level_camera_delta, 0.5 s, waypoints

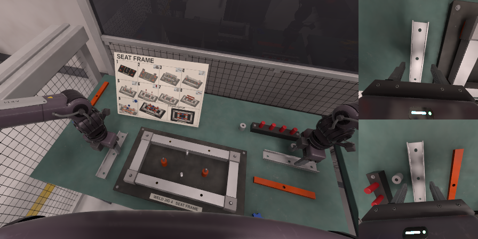R 479 667 275, 0 100 0, -27 -1 -96, 60. L -290 668 306, 0 100 1, 97 0 -25, 68. Base. Head 3 56. Camera 713, 0 83 56, 100 0 0

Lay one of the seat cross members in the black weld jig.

R500500500500500500500 L496502501500500500500 B500500500
